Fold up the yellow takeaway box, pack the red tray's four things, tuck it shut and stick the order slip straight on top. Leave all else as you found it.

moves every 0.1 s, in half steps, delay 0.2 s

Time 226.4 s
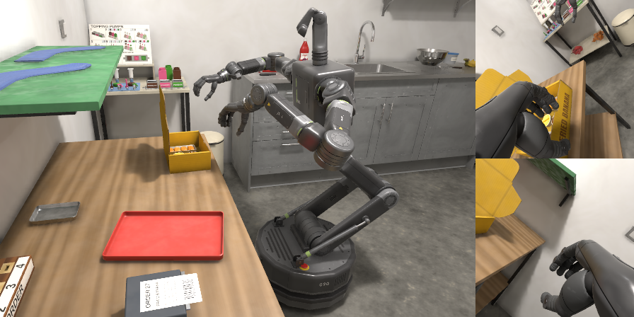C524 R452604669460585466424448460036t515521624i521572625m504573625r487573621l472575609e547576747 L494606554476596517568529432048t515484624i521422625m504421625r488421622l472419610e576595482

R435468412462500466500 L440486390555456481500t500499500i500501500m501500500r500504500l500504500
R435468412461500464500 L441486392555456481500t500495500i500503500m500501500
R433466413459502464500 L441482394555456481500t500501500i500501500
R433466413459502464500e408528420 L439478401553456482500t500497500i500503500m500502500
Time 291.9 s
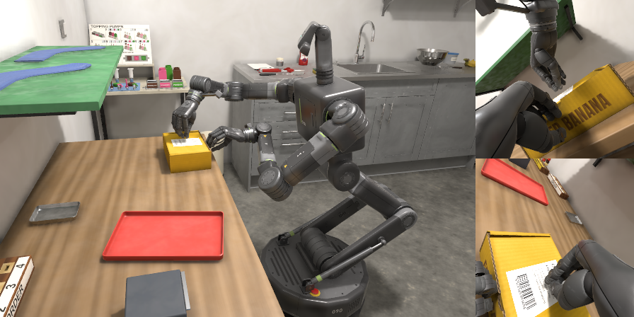C524 R445619568493599485454484413000t510544619i521547625m503552626r487550622l472553609e494597661 L474632573427564477561577519018t515469625i521438625m504435627r488437621l473435610e536641513

R484524502 Lm500502499
R498518498
R502508500
hold
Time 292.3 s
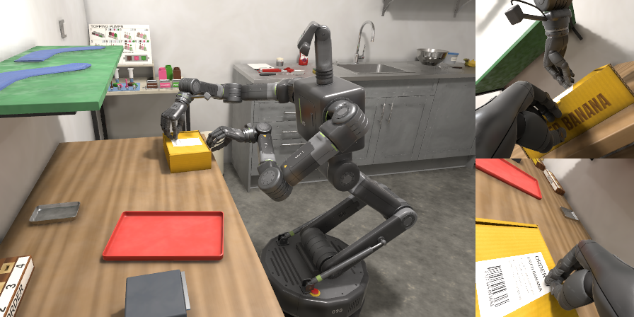C524 R437622569493599485454483413000t510544619i521547625m503551625r487550622l472553609e494599659 L474632573427564477561577519016t515469625i521438625m504437626r488437621l473435610e536641513

hold
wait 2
R506506501
R513506503t501498500
R526506508m500499500
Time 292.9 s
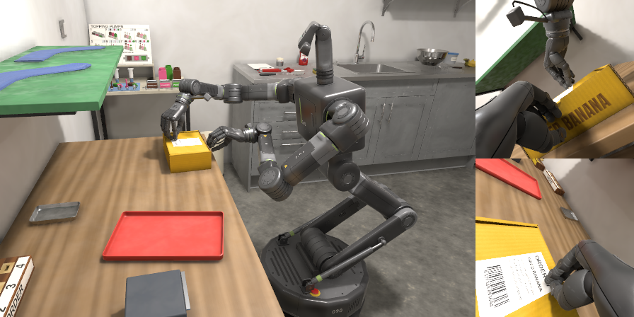C524 R437622569492599485455483413000t510544619i521547625m503551625r487550622l472553609e494599660 L474632573427564477561577519016t515469625i521438625m504438625r488437621l473435610e536641513

R540506512
R549506516
R555506516
R557504518t501499501
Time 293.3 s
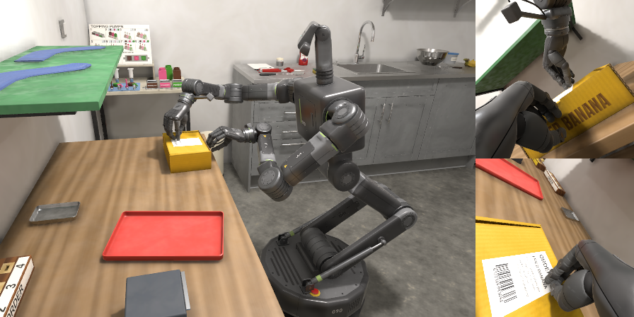C524 R442622571492598485454483413000t510543619i521547625m503551625r487550622l472553609e496599664 L474632573427564477562577519016t515469625i521438625m504438625r488437621l473435610e536641512

R559504517
R557504516
R553504515m501498499
R542504513
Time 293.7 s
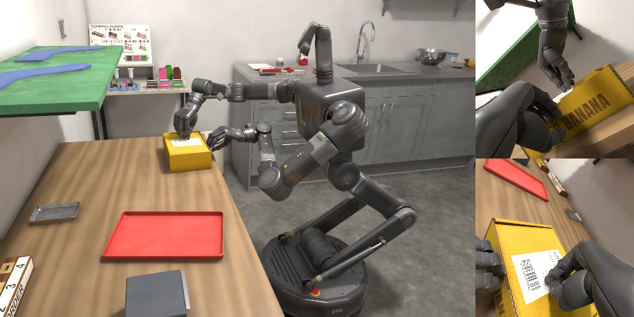C524 R452622574492599485454483413000t511543619i521548625m503551626r487550622l472553609e500600671 L474632573427564477561577519016t515469625i521438625m504438625r488437621l473435610e536641512

R531504509
R519504504
hold
hold
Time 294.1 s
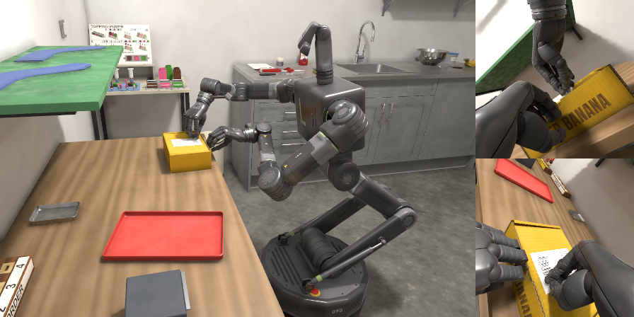C524 R459623577492599485454483413000t511543619i521548625m504551625r487550622l472553609e502600675 L474632573427564477561577519016t515469625i521438625m504438625r488437621l473435610e536641512

hold
R506486501t501498501i500503501m500501500r500503500l499502500 L513472501t500505500i500494500m500494500r500494500l500494500
R506470501t500486502i501511502m499511501r500508500l499508501 L522446499t500511500i500489500m500489500r500490500l500490500
R505456503t500474503i501522502m499521501r500519501l500518501 L520430471502504498500t500514500i500486500m500486500r500486500l500486500e497494486
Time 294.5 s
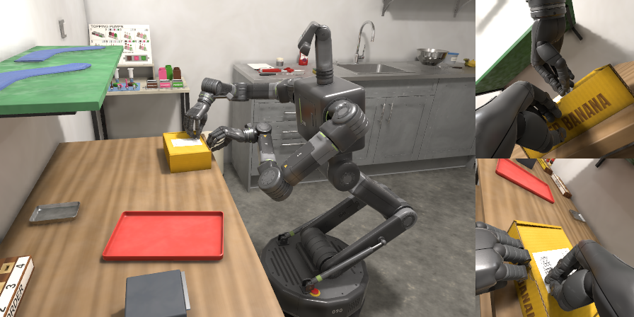C524 R460622577493599485454483413000t511543619i521548625m504551625r487551622l472553609e502600675 L475631573427564477562577519018t515470625i521437625m504437625r488436621l473434610e536641513

R502454508498502500500t501474502i500523501m500524501r500521500l500523500 L511436432501508496500e510502453
R500454520497506503500i499518499m501516499r501515499 L498446398501510494500e516500416
R500454535495510505500t502493501i499512498r501509499l501510499 L490454383500510492500e519488395
R500454547494512508500r500506500l501505499 L487458378500510492500t500501500e524476386
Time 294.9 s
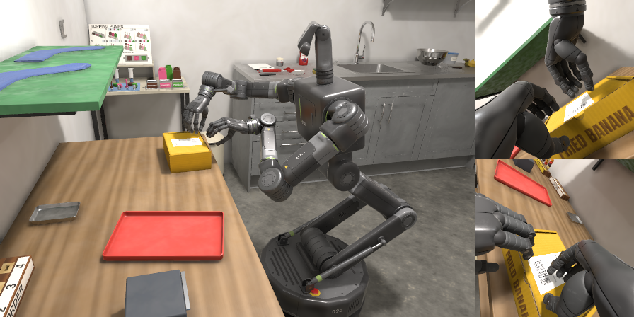C524 R460614579492598484453482414042t512516622i522572627m503575626r487572622l472576610e502597675 L477619562428567481565574516045t515483625i521423625m504423625r488423621l473420610e536641505

R500458553492514508500i500503499m500501500 L487460378500510492500e533472384
R499464558490516508500t501501500l500501500 L487462378500510492500e542468384
R498470562490518508500t501501500 L486460376502510491500e548460387
R498472562490518508500t501501501 L487460378502512491500e555456391
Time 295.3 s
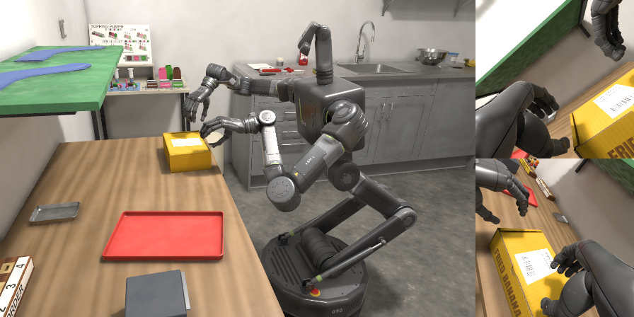C524 R459606589485597480446475420048t513514623i521578625m504577625r487578622l473580609e509594684 L474611538431571486570570512046t515484625i521423625m504423625r488422621l473420610e542635482

R500474562490516508500 L487460378500512492500e563450398
R501476557492516508500t501501501 L487460378500512492500e571446404
R500476553492516508500 L487462380502510491500e573442414
R498480548494514508500 L487464386503510493500
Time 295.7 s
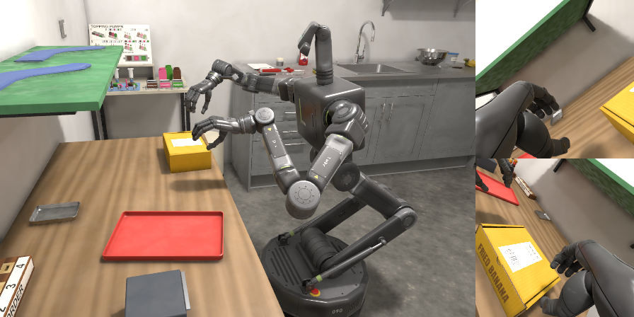C524 R458601601476594475439466428047t514515624i521578625m504577625r487578622l472580609e520591694 L470604515435575492575566506046t515484625i521423625m504423625r488422621l473420610e554626461

R499482541493510506500 L488466394503510493500
R500484535493510506500 L490470410501508494500
R501484531495508505500 L492476428501506496500
R500490520 L497486458
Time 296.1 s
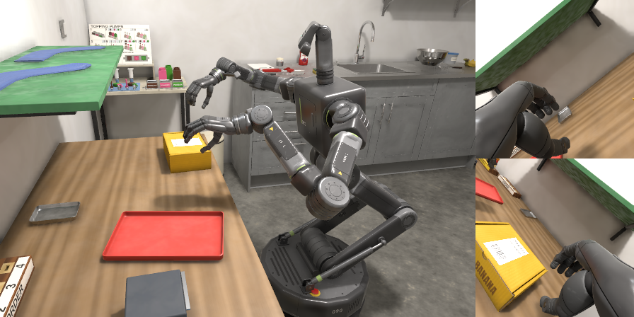C524 R457597610470591473435459436047t515516624i521578625m504577625r487578622l472580609e529589700 L468597494438579497579562502046t515484625i521423625m504423625r488422621l473420610e567615449

R502496508500502500500
L502498498
hold
hold
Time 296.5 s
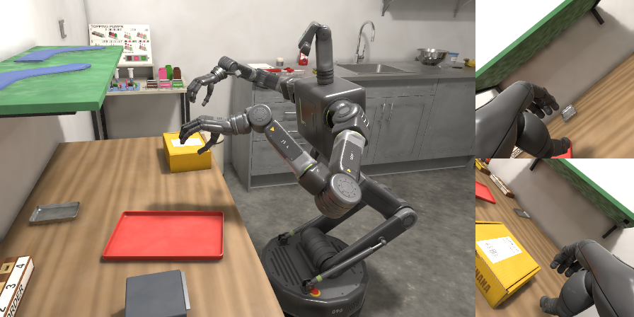C524 R457596612468591472434458438046t515516624i521578625m504577625r487578622l472580609e531588701 L467596488439579498579561501046t515484625i521423625m504423625r488422621l473420610e570613447

hold
L502498502
L503500503500500498500
hold
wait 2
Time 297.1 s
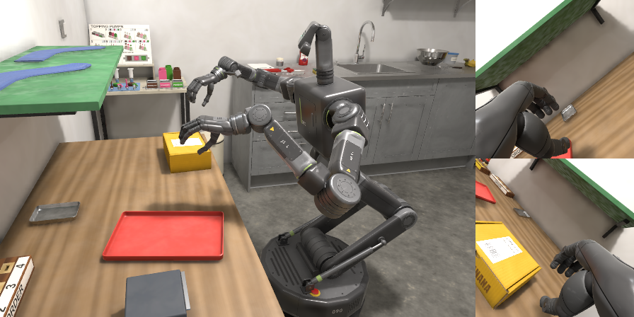C524 R457596612468591473434458438046t515516624i521578625m504577625r487578622l472580609e531588701 L467596489440580498580560501046t515484625i521423625m504423625r488422621l473420610e569613447

hold
hold
hold
hold
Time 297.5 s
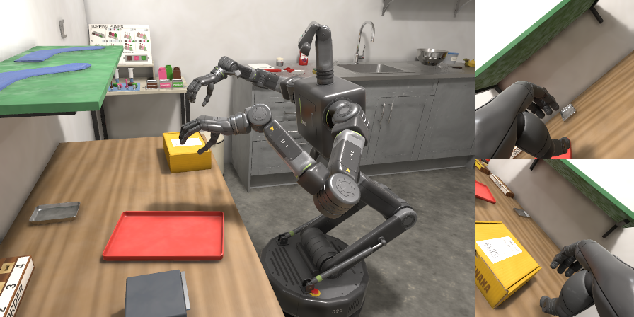C524 R457596612468591473434458438046t515516624i521578625m504577625r487578622l472580609e531588701 L467596489440580498580560501046t515484625i521423625m504423625r488422621l473420610e569613447

hold
hold
hold
hold
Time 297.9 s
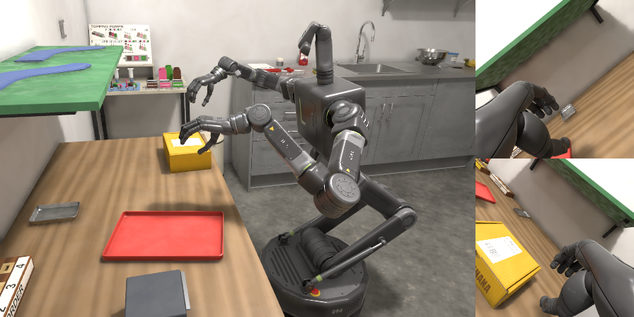C524 R457596612468591473434458438046t515516624i521578625m504577625r487578622l472580609e531588701 L467596489440580498580560501046t515484625i521423625m504423625r488422621l473420610e569613447

done
